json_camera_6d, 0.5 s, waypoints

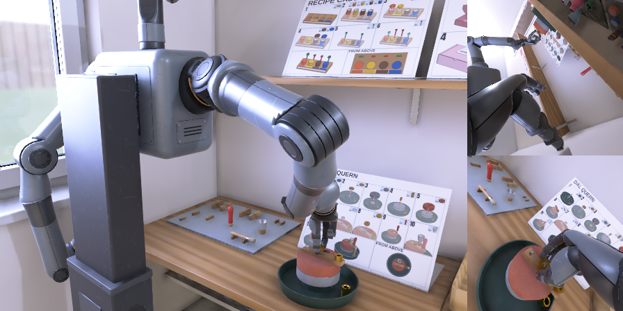R 237 251 1055, 0 97 22, 39 -21 90, 25, tips 17 26 124, 25 67 125, 6 68 125, -13 40 66. L -372 220 1261, 33 -51 79, -89 12 45, 96, tips 17 13 122, 29 -106 123, 6 -107 125, -18 -107 121. Base. Camera 614, 0 -97 -23
{"right": {"position": [0.237, 0.251, 1.055], "rotation": [-0.921, -0.088, 0.380, 0.390, -0.207, 0.897], "gripper": 0.025, "thumb": [0.017, 0.026, 0.124], "index": [0.025, 0.067, 0.125], "middle": [0.006, 0.068, 0.125], "ring": [-0.013, 0.040, 0.066]}, "left": {"position": [-0.372, 0.220, 1.261], "rotation": [0.326, 0.849, 0.417, -0.887, 0.121, 0.446], "gripper": 0.096, "thumb": [0.017, 0.013, 0.122], "index": [0.029, -0.106, 0.123], "middle": [0.006, -0.107, 0.125], "ring": [-0.018, -0.107, 0.121]}, "base": [0.000, 0.000, 0.000]}

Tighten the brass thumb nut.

{"right": {"position": [0.237, 0.251, 1.056], "rotation": [-0.617, -0.183, 0.765, 0.787, -0.145, 0.600], "gripper": 0.004, "thumb": [0.018, 0.041, 0.120], "index": [0.024, 0.057, 0.122], "middle": [0.006, 0.060, 0.122], "ring": [-0.013, 0.040, 0.064]}, "left": {"position": [-0.373, 0.221, 1.260], "rotation": [0.326, 0.848, 0.417, -0.887, 0.122, 0.446], "gripper": 0.096, "thumb": [0.017, 0.013, 0.122], "index": [0.029, -0.106, 0.124], "middle": [0.006, -0.107, 0.125], "ring": [-0.018, -0.107, 0.121]}, "base": [0.000, 0.000, 0.000]}
